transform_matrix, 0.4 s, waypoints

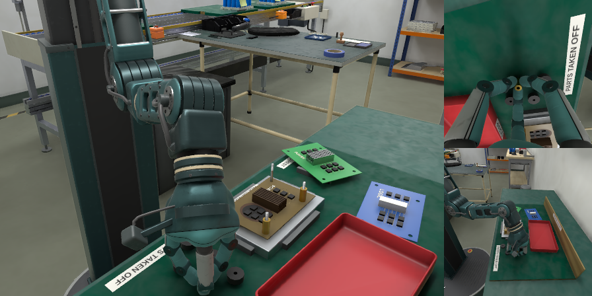R 514 -60 34, 0 0 -100, -91 42 0, 7, tips 0 -11 152, 10 6 152, -11 6 152. Base. Camera 842 -242 428, -75 49 -46, 55 84 0
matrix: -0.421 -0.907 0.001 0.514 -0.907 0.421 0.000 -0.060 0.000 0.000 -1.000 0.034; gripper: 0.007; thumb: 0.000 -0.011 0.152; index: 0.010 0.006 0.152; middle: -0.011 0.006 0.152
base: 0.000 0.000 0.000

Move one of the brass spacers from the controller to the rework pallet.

matrix: -0.421 -0.907 0.001 0.515 -0.907 0.421 0.000 -0.060 -0.001 -0.001 -1.000 0.032; gripper: 0.015; thumb: 0.000 -0.016 0.152; index: 0.015 0.009 0.152; middle: -0.016 0.009 0.152
